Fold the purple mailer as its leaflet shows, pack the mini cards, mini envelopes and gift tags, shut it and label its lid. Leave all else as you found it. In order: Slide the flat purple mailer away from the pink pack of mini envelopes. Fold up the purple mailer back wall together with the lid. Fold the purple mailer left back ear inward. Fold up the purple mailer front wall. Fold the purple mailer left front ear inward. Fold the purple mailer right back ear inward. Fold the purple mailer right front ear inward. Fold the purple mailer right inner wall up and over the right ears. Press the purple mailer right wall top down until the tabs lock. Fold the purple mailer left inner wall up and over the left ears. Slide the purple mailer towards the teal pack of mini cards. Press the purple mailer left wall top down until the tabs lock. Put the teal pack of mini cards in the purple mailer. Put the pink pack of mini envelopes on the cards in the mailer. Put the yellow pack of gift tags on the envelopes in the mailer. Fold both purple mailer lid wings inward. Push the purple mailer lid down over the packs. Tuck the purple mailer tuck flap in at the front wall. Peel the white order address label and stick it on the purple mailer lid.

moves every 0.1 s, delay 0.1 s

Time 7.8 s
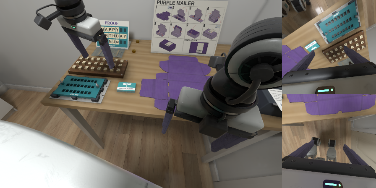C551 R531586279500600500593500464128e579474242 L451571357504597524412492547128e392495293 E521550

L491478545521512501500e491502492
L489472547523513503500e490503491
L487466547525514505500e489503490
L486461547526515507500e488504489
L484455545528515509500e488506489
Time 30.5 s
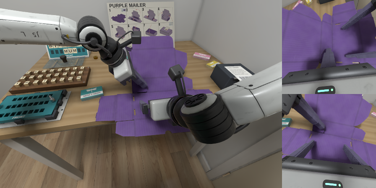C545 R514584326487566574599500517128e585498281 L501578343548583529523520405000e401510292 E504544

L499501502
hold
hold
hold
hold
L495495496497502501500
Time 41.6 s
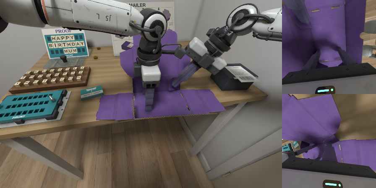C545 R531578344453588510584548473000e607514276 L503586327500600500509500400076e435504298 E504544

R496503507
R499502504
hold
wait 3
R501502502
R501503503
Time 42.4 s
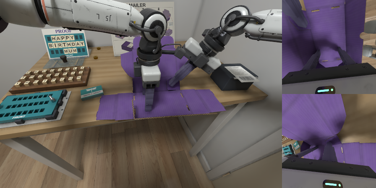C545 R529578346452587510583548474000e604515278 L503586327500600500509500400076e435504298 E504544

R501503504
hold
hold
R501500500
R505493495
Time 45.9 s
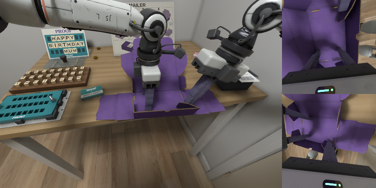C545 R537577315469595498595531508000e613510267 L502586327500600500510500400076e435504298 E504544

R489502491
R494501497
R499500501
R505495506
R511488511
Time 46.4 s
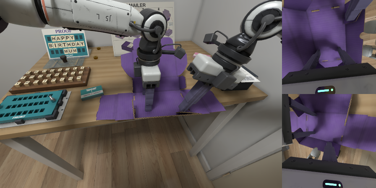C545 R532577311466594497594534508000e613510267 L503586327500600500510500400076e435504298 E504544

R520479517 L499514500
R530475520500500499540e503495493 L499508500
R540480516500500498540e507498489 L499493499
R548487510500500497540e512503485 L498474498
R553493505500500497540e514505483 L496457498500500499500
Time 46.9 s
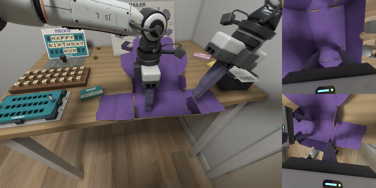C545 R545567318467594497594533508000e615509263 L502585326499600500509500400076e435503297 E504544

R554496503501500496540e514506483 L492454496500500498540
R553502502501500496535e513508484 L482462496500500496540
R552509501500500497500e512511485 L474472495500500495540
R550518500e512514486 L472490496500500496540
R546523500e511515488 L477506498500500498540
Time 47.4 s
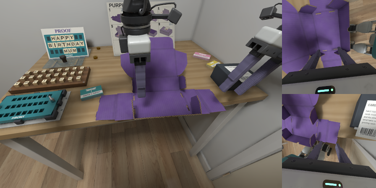C545 R573566320472596498596528509058e623513254 L495565324505600500510500400076e424495291 E504544

R537521500 L487514500500500500534
R525516500 L496514500500500501497
R512513500 L499511500
R503513500 L500510499499500500472
R499516501 L500513499
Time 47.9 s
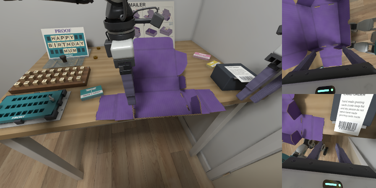C545 R590576320472596498596528509058e627520249 L488568324507600502510501400116e416496291 E504544

R498519501 L500515499498500501468
R498520501 L499517499
R498520500 L499516498498500501473
R498520501 L500518498
R498519501 L500515498
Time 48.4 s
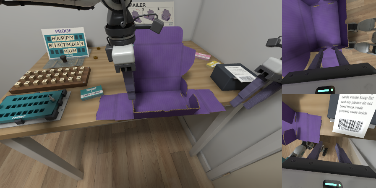C545 R590585320473596498596528509058e628523249 L489571324507600502510501400040e416497291 E504544

R499517501 L500515499
R499514501e500500500 L500515499
R500508500 L500515499
R500502501
hold
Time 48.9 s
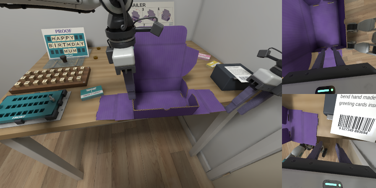C545 R589593320473596498596528509058e628524249 L489572324507600502510501400035e416498292 E504544

hold
hold
hold
R499500501
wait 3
L500515498498500501488
hold
hold
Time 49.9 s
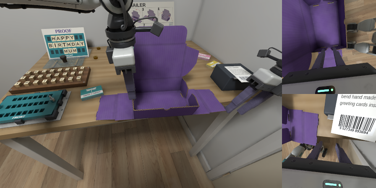C545 R589593320473596498596528509058e628524249 L489572324507600502510501400035e416498292 E504544

hold
hold
hold
R497501500
R493501500
R491494500500500501500
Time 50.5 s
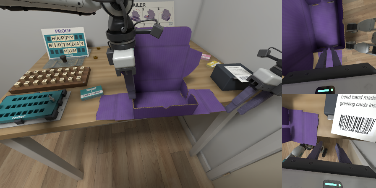C545 R588593319473596498596528509058e628524249 L489573323507600501510501400020e416498292 E504544

R490485500500500502500
R488475500499500503500
R483468502499500504500
R479467507500499505500
R476470510500499505500
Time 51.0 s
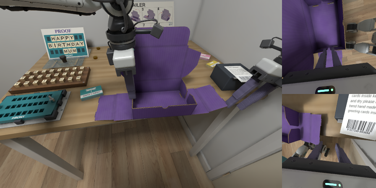C545 R583583319469595497595531508057e627522250 L489573323507600501510501400020e416498292 E504544

R472474513499500505500e488485516
R470477515499500504500
R468480514500500504500 L498509499
R466484510500500505500
R463490506499500507500
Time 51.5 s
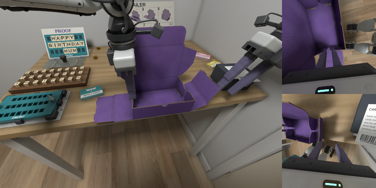C545 R569569325462592496592538509057e621515258 L489573323507600501510501400021e416498292 E504544

R462496502499500508500
R464503500500501508500e497502506
R467509498500501508500e499503504
R470512498500500506500
R473511498500500504500
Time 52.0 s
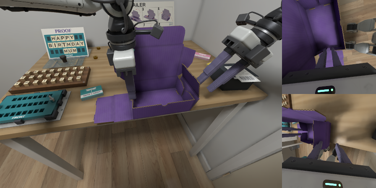C545 R549567326449586496586551508058e618515263 L489574323507600501510501400021e416498292 E504544

R476507499502501502500
R479504500504503499500
R485505501508504493500
R492507501511505487497
R497509502514506484500e494478494
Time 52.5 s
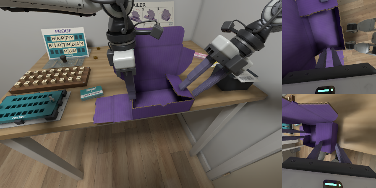C545 R538571325450587503587549508058e617515264 L489574323508600501510501400021e416498292 E504544

R500511503516506483494
R501512503517505483500
R502513503517504483497
R502514503517503485500
R503515503517502487494
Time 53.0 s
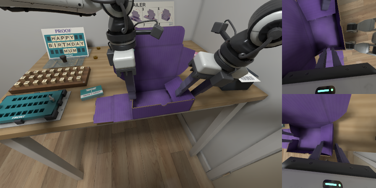C545 R537576326480592534598518509049e612503262 L489574323508600501510501400021e416498292 E504544

R504514503516501490500
R504512503513501494490
R505509503509501497500
R506505502506500499490e501502499
R508504502
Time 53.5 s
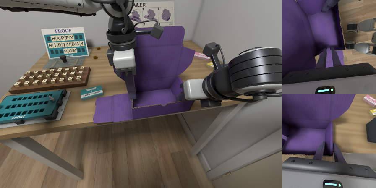C545 R538582327494581558600501509035e608500265 L489574323508600501510501400021e416498292 E504544

R510505502500501499490
R511505502499502498490
R512506502499502497490e504507501
R510506502499502497490e505510503
R508506502499502498491e503509503
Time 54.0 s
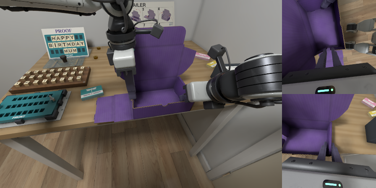C545 R540582328492579560599502510018e611502263 L489573323508600501510500400021e416498292 E504544

R508505502 L499509500
hold
hold
R504504504500501498511
R502503507500499498500
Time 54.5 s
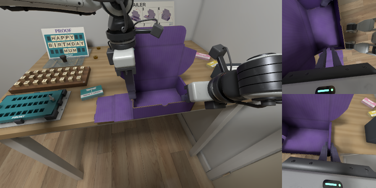C545 R541582328492580560599502511012e613504263 L489573323508600501510500400021e416498292 E504544

R499502510500498498500
R495501511500497499508
R494500507500497500500
R496501504
hold
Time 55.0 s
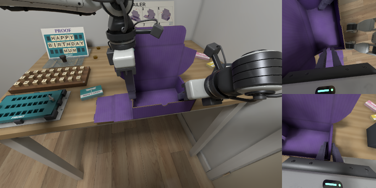C545 R539582331490580559599500516024e611504264 L489573323508600501510500400021e416498292 E504544

R500501501500500500484
R502501501
R503501501
hold
hold
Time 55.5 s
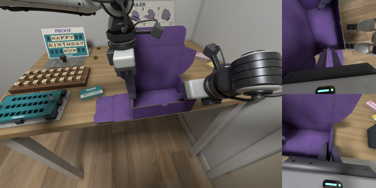C545 R539583331490580559599500516010e612505264 L489573323507600501510501400021e416498292 E504544

hold
R500501500500500500497 L499497497499501501500
L500487495499503502479
L503482490500512503500
L505483487501522503500
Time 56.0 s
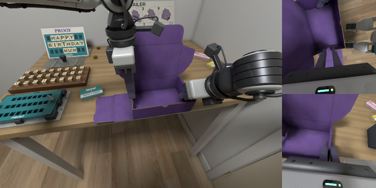C545 R539583331490580559599500517009e612505264 L489571322506600500508500400023e417497291 E504544

L507488487501530503500e509495500
L510494490501534503500e513497502
L519498498502535500500
L526500506503534497500
L530500511504534495500
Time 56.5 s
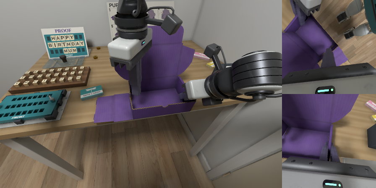C545 R539583331490580559599500517009e612505264 L495565317502600501454502411000e422496292 E504544

L531500512504534494500
L534501513503532495500
L537501515503529496500
L543501518504523497500
L547501521504519498500
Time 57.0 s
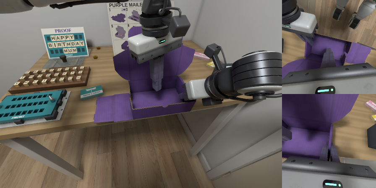C545 R539583331490580559599500517009e612505264 L512565324512599502412512453000e433504298 E504544

L548502522504516499500
L544504521504514500500
L533508515503510500500
L520513508502506499500
L508515504
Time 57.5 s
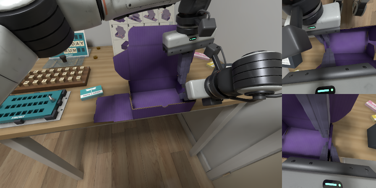C545 R539583331490580559599500517009e612505264 L535567334514599504403515481000e460511297 E504544

R500502500 L502515502
L500515502
R500503501 L500518502e499503502
L500519502
hold
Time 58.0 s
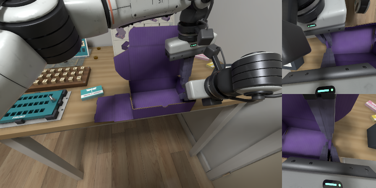C545 R540583332490580559599500517009e612505265 L538571335517598504403517483000e461513298 E504544

hold
R500503500
hold
hold
R500502501500500500505
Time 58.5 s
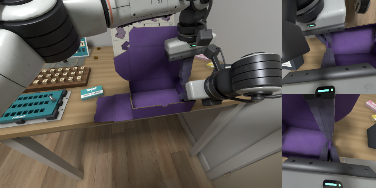C545 R540584332490580559599500517010e612505265 L538571335517598504403518483000e460513298 E504544

R500502501500500500490 L501514502
L500508502
L496499500
L488487498
R501502500 L475481493501499500500
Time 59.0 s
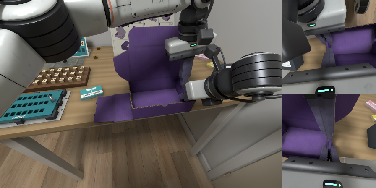C545 R539583331490580560599500517009e612505264 L537570335516599504403516483000e460512298 E504544

R502502500 L462485486501499499500
R503502499 L454494481500500498500
R504502499 L453498478499500498500
R504502499 L452499477499499498500
R505502499 L452499477499499497500
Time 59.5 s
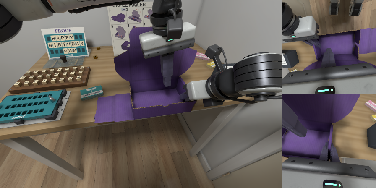C545 R540583331490580560599500517009e613505263 L517565327518598505403519483000e434506299 E504544

R504502499 L452500477e443500487
R504502499500499499500 L452501477499500498500e446501483
R504502499 L451501477499500498540e446505479
R505502499 L451503478499500499540
R505502499 L451504479499500500540
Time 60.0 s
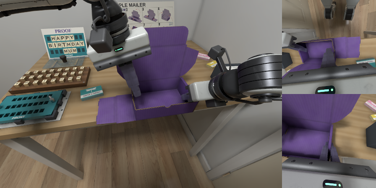C545 R542584330489580559598500518009e614506262 L491565314524597506405525482000e403507291 E504544

R505502499 L451505480499500500540
R504502499 L450508481499500500540
R504502499 L451511482499500499529e459520464
R504502499 L454517484e461522461
R504502499 L457523486
